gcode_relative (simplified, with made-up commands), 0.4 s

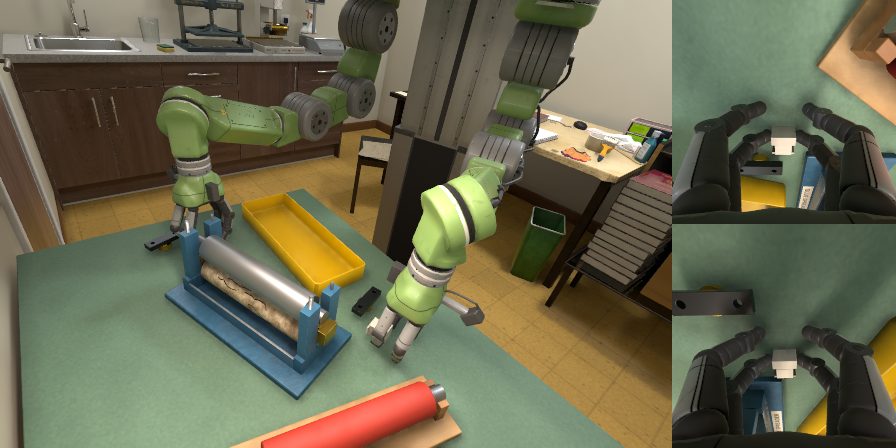R 588 -215 878, 0 10 -99, -100 0 0, 40, tips 19 -28 146, 18 28 146, -18 21 146, -18 -21 146. L 555 212 877, 0 -11 -99, 100 1 0, 39, tips 18 28 147, 18 -28 146, -18 -21 146, -18 21 146. Base. Camera 955 312 1336, -72 -43 -54, -57 81 11

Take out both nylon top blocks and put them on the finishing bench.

T1 G91 G1 X-0.3 Y0.2 Z1.1 A0.0 B0.0 C0.0 S47.0
T1 M100 (thumb) 0.0 -3.4 0.3
T1 M100 (index) 0.0 4.0 -0.1
T1 M100 (middle) 0.0 9.0 1.5
T1 M100 (ring) 0.0 -8.9 1.5
T2 G91 G1 X-0.3 Y0.1 Z2.2 A0.0 B0.0 C0.0 S46.5
T2 M100 (thumb) 0.0 2.8 0.0
T2 M100 (index) 0.0 -4.2 -0.1
T2 M100 (middle) 0.0 -8.9 1.4
T2 M100 (ring) 0.0 9.0 1.4
